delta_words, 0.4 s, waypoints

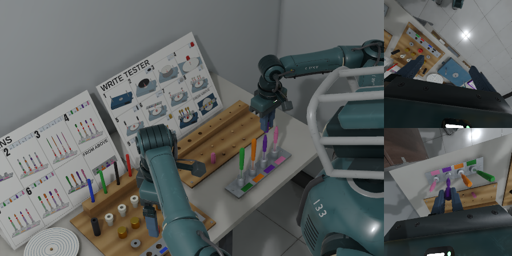R 183 1100 1226, 0 100 0, -74 0 -68, 16. L -101 931 766, 0 100 0, -27 0 -96, 110. Base. Camera 2134, -3 67 74, 100 4 0

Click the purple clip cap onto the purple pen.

R left 1 down 22 away 1 close 16 L right 0 B500500500
